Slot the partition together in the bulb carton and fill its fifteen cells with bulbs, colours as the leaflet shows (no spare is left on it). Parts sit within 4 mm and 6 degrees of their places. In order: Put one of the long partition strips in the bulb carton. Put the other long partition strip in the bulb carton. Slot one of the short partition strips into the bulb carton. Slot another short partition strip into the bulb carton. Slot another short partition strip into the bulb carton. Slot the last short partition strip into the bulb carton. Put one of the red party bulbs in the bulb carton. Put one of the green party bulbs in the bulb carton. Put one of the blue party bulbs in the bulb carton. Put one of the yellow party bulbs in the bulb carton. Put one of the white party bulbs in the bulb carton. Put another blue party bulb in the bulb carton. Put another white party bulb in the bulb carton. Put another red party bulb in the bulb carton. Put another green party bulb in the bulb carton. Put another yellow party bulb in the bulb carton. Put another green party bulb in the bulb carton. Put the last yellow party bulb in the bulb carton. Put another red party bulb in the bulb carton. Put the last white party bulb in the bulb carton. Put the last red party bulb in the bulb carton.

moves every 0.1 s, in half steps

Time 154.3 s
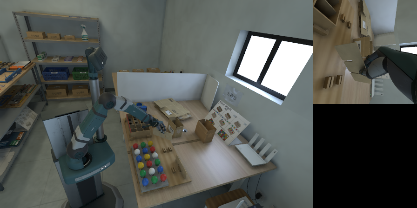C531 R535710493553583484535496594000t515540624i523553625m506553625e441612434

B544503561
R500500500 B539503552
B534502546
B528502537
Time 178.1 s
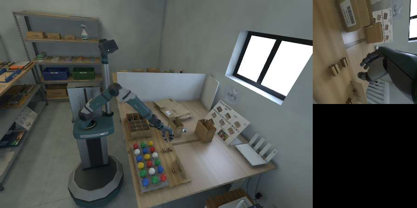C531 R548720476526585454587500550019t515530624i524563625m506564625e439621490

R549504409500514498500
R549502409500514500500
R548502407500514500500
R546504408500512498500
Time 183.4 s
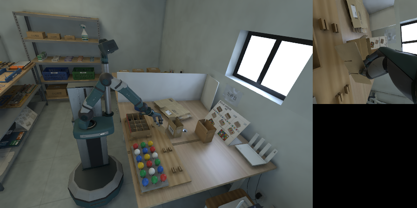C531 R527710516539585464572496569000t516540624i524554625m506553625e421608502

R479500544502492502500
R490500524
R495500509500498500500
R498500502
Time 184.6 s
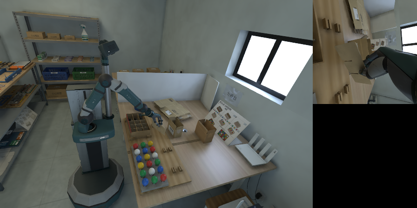C531 R528710510540585466570496572000t516540624i524554625m506553625e423607493

B548500498
R500500498 B553500498
B558500497
B563500497
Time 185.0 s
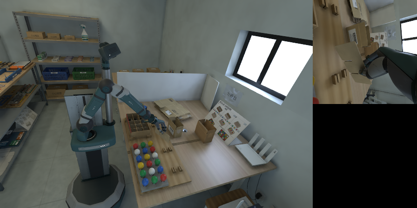C531 R535710487540585466570496571000t516540624i524554625m506553625e430607472

B567500497
B570500497
B572500497
Rt500511496i498493497m500495498 B574500497
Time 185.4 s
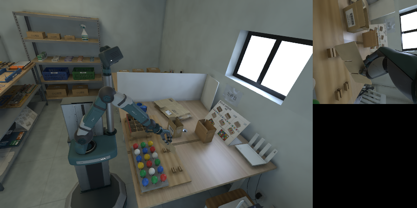C531 R545710457540585465571496571000t516540624i524554625m506553625e439607443

B574500497
B573499497
B571499497
B570500498
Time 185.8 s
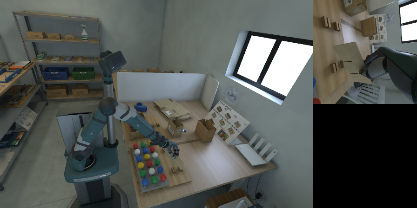C531 R554710426539585465572496570000t515540624i524553625m507553625e448607413

B567500500
B563500498
B558500498
B553500498
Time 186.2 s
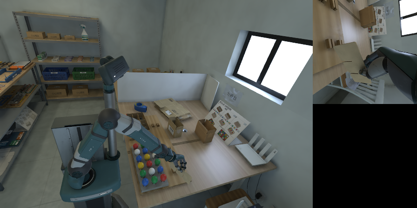C531 R562710401539585465572496570000t515540624i524553625m507553625e456607388

B547500498
B541500498
B534500499
B526500499
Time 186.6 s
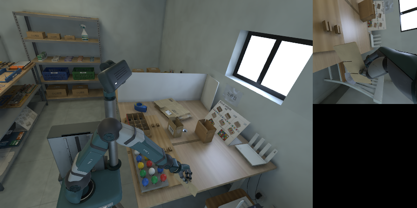C531 R567710384539585465572496569000t515540624i524553625m507553625e462607370

B518500499
B511500499
B504500501
B500500507
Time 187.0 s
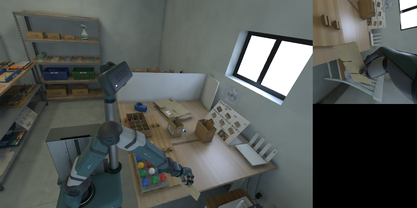C531 R568710380539585465572496569000t515540624i524553625m507553625e463607365

B499500517
Rt502510497i499495498m499494497 B500500528
R500500500 B500500537
B500500546
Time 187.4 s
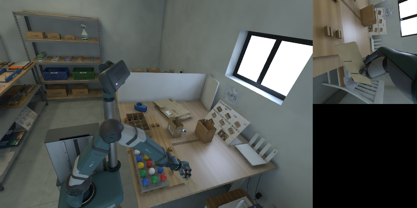C531 R567710394542585468566496575000t515540624i524553625m506553625e464607368

B500500554
R500500502 B500500561
B500500567
R498498502 B500500572
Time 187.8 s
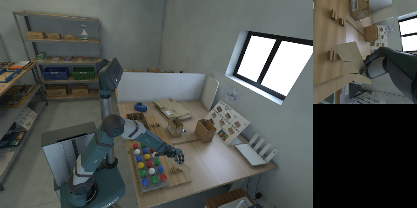C531 R560710421547585477551496586000t515540624i524553625m506553625e464607376

B500500576
B500500580
B500500583
B500500584
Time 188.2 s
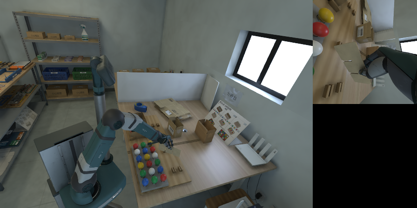C531 R545710453551585488529496596000t515540624i524553625m506553625e461607387

B500500582
B500500581
B500500579
B500500575
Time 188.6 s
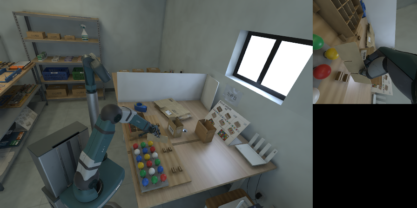C531 R522710481553585501506496600000t515540624i524553625m506553625e457607397

B500500569
R500500500 B500500563
B500500557
B500500549
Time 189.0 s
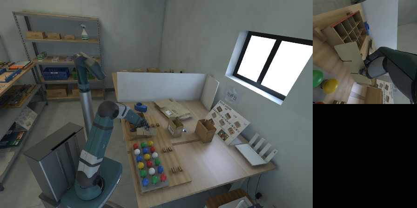C531 R501710498552585510488496599000t515540624i524553625m506553625e451607404

B500500540
R501500499 B500500530
B500500521
B500500511
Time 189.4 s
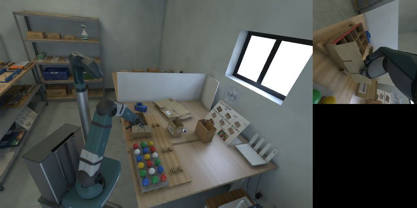C531 R490710504551585514480496598000t515540624i524553625m506553625e448607407

R501500499
hold
hold
hold
hold
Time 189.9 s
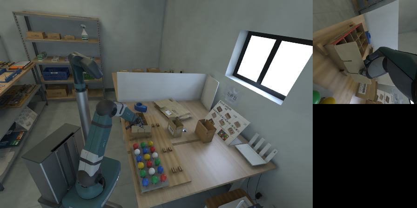C531 R490710504551585514479496598000t515540624i524553625m506553625e448607407

B493500500
B484500500
B481500500
B489500501
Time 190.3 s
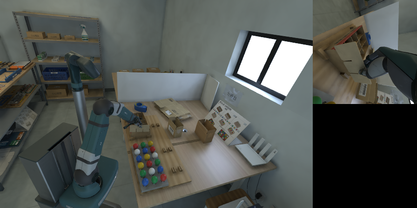C531 R485710506551585514479496598000t515540624i524553625m506553625e443607408

hold
Rt500510496
hold
hold
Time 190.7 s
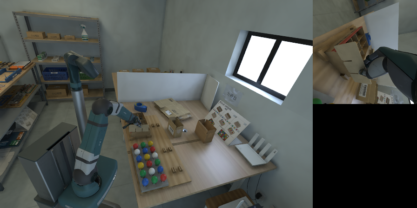C531 R485710506551585514479496598000t515540624i524553625m506553625e443607408

hold
hold
R495500515500498500500
R492500535500496500500
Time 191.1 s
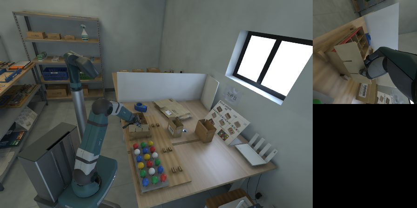C531 R484710507551585515479496598000t515540624i524553625m506553625e443608409

R488502558500494500500
R483502573500492500500
R480502581501492501500
R481502586501492501500
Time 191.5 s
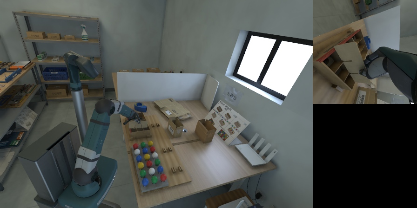C531 R482711521550585517474496597000t515540624i524553625m506553625e443613418

R480502587503492500500
R478502585503492500500
R477502584501494501500
R478500585501494501500
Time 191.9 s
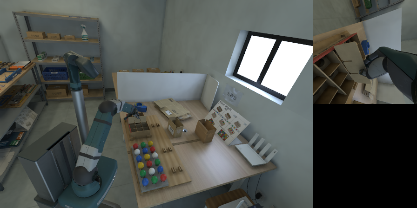C531 R478711539548585519470495595000t515540624i524553625m506553625e444622429

R478500585503494500500
R478502585503494500500
R480502581501494499500
R480502576500494500500
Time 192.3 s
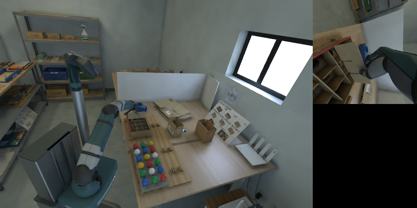C531 R474711557547585522466495594000t515540624i524553625m506553625e443635439

R484500559
R488500541503498500500
R495498521
hold
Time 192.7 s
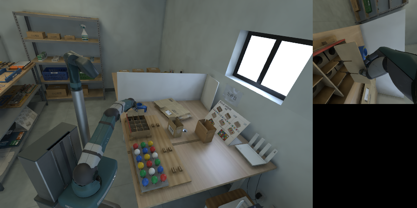C531 R471712567547585523464495593000t515540624i524553625m506553625e443645445

hold
hold
R500502500
R500504500
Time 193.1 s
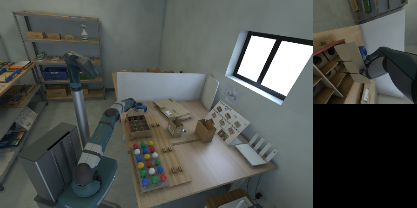C531 R471712567547585523464494593000t515540624i524553625m506553625e443645445

R500506500
R501506499
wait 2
R499500499
hold
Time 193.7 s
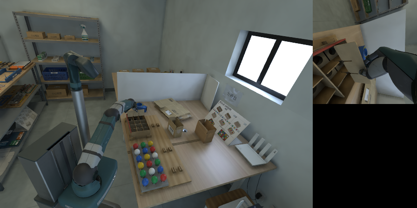C531 R472713567547585523464494593000t515540624i524553625m506553625e443645445

hold
R500502500503500500500
R500506500
R500510500
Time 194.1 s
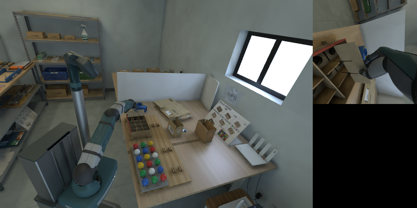C531 R471714567547585524464493593000t515540624i524553625m506553625e443645445

R499512499
R499508499
hold
R500500500
hold
R500502500
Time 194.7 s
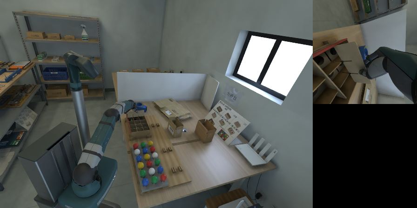C531 R471715567547585524464493593000t515540624i524553625m506553625e443646445

R500512500
R500524500
R501534499
R501538499
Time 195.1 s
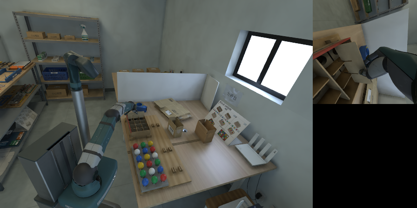C531 R471720567547585524464493593000t515540624i524553625m506553625e443648446

R500536500
R500530500
R500524500t502510497m500494497
R500520500
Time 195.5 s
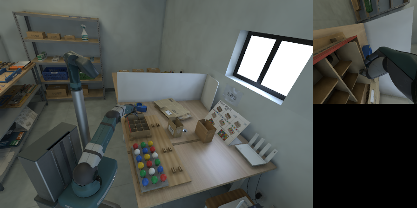C531 R472727567547585524464493593000t515540624i524553625m506553625e444651448

R500510500
R499502499
hold
hold
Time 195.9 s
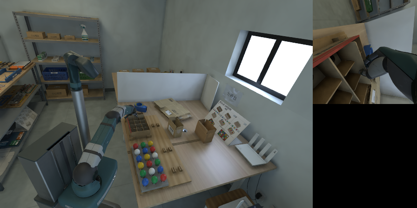C531 R471728567547585524464493593000t516540624i524553625m506553625e444651448

R500500500497500500500
R501500499496500501500
R501502499
R500502500
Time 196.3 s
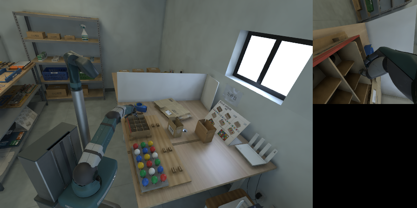C531 R472728567546586523464495593000t516540624i524553625m506553625e444652448

R500504500
R500506500
hold
hold
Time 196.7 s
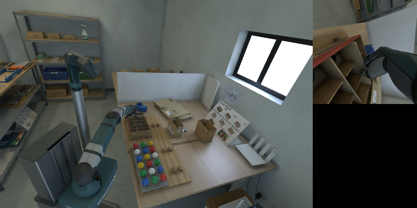C531 R472729567546586522464495593000t516540624i524553625m506553625e444653448

hold
R500502500
R500506500
R500510500
R499510499
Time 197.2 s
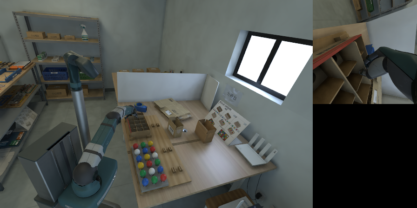C531 R472731567546586522464495593000t516540624i524553625m506553625e444654449

R499510499
R500512500
R500512500
R501510499
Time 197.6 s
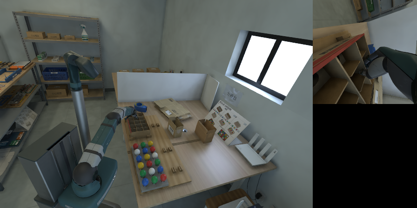C531 R472733567546586523464495593000t516540624i524553625m506553625e444655449

R501508499
R500506500
hold
R499502499
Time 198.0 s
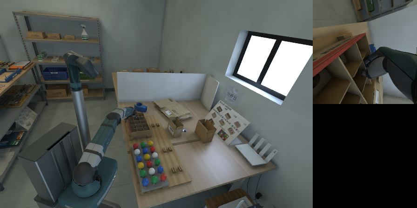C531 R472734567547586523464495593000t516540624i524553625m506553625e444656449

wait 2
Rt501508498i499496499m499495498
Rt500503499i500499499m500498499
Rt500499500i500501500m500501500
Rt500497500i500503500m500503500
Rt500495500i500505500m500505500
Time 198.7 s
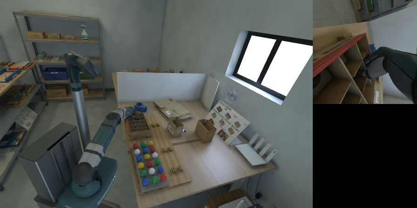C531 R472734567546586523464495593001t515538624i524554625m506554625e444656449

Rt500491500i500509500m500510500
Rt500493500m500508500
Rt500496500i500505500
hold
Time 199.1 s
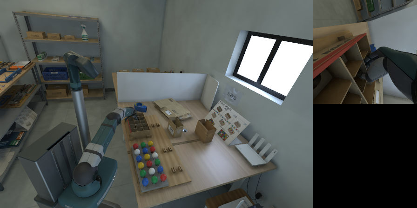C531 R472735567546586522464495593018t515530624i524563625m506563625e444656449

hold
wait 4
R500498500
R500486500
R500468500
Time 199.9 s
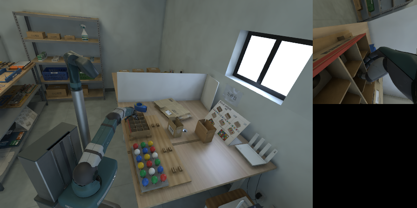C531 R472734567546586523464495593019t515530624i524563625m506564625e444655449

R501448499499502501500
R502434496498504504500
R502438485500506506500
R503450468500508508500
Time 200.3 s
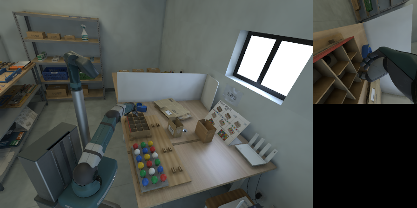C531 R472722566545587521467495594019t515530624i524563625m506564625e444648446

R504468445500512511500
R506482424497516514500
R508492408496520517500
R510496401496522520500
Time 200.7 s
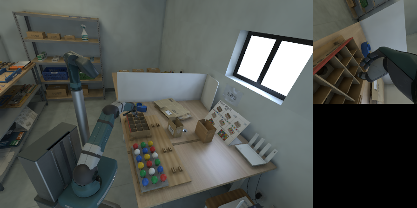C531 R472717551538591516478493597019t515530624i524563625m506564625e444632438

R508500397495526521500
R510500396495528524500
R511498397496528522500
R510498398495528521500
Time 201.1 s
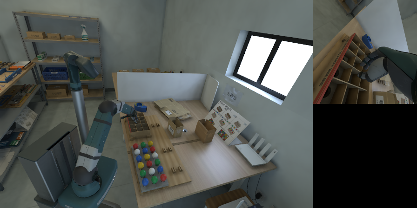C531 R473717529526596508498492600019t515530624i524563625m506564625e443619425

R511500397495530521500
R511500397495530521500
R511500394496530520500
R510500393498530518500
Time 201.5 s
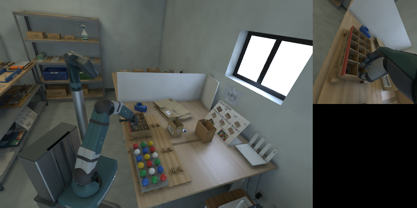C531 R474717507512599502520496598019t515530624i524563625m506564625e443610413

R511500397498526515500
R511500408497522511500
R510500431497516508500
R506500454498510504500
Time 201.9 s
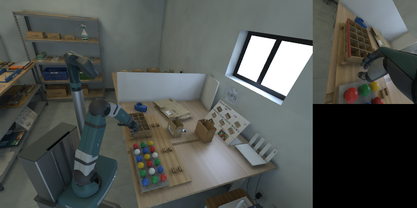C531 R475717488503600500536499593019t515530624i524563625m506564625e441604402

R504500478499506501500
R503500492499502501500
hold
hold
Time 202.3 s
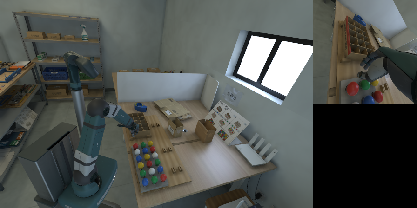C531 R476718485502600499539500592019t515530624i524563625m506564625e441603400

hold
B500500495
B500500487
B500500477
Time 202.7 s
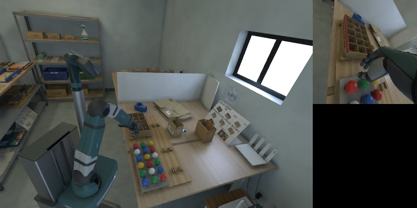C531 R479718483502600499541500591019t515530624i524563625m506564625e441603400

B500500467
B500500458
R501500499 B500500450
B500500443
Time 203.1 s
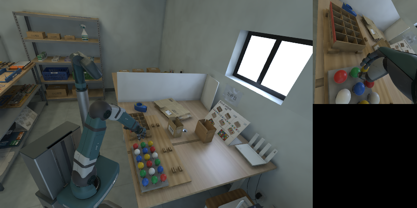C531 R492718474502600498552500585019t515530624i524563625m506564625e444603396

B500500436
B500500430
R501498498 B500500426
B500500422
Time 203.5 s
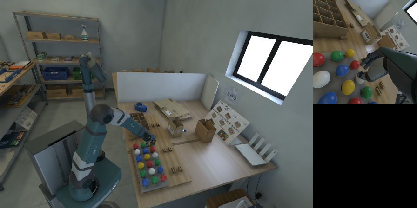C531 R509718458502600498567500575019t515530624i524563625m506564625e448603389

B500500419
B500500416
B500500416
B500500417
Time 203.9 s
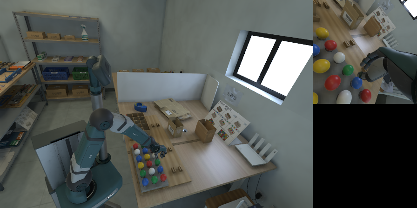C531 R528717428501600498584500554019t515530624i524563625m506564625e451603380

B500500419
B500500421
B500500425
B500500431
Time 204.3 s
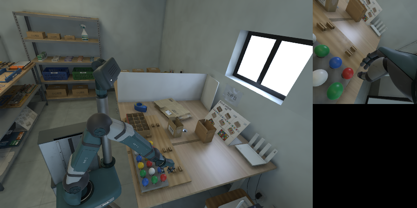C531 R538717401501600497594500533019t515530624i524563625m506564625e451603371

R500500500 B500500437
B500500443
B500500451
B500500459
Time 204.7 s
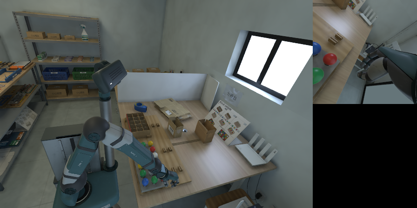C531 R541717380500600497598500518019t515530624i524563625m506564625e450603365

B500500468
R500500500 B500500477
R500500502 B500500488
B499500497
